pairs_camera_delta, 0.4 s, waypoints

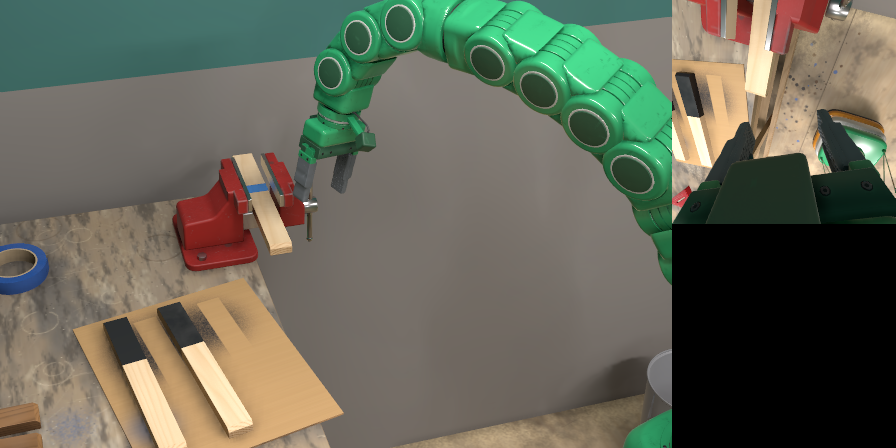R -25 -59 1744, -21 85 49, 73 -19 65, 74. Camera 2012, 2 -82 -58

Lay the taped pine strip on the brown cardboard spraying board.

position x=-68 y=+28 z=-6 rotation rx=+21.3 ry=+18.9 rz=+12.9
